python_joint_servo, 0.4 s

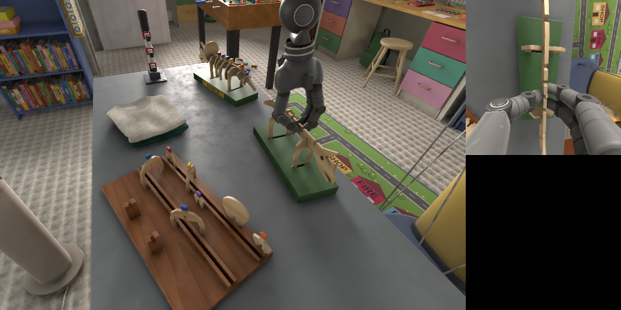R joints 112 35 -125 116 -61 16 -17, 633 -158 124, -16 6 -99, -98 -8 15, 0, tips 0 -11 175, 15 11 177, -15 12 178. Torso joints 665. Camera 913 324 500, -17 -72 -67, -98 21 2
arm.servo_j([1.949, 0.607, -2.184, 2.026, -1.066, 0.281, -0.296])
arm.gripper.move(0.000)
arm.move_thumb(0.000, -0.011, 0.175)
arm.move_index(0.015, 0.011, 0.177)
arm.move_middle(-0.015, 0.012, 0.178)
torso.move(0.665)

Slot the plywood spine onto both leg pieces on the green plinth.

arm.servo_j([1.944, 0.600, -2.185, 2.022, -1.073, 0.280, -0.274])
arm.move_thumb(0.000, 0.009, 0.165)
arm.move_index(0.015, -0.005, 0.170)
arm.move_middle(-0.015, -0.005, 0.171)
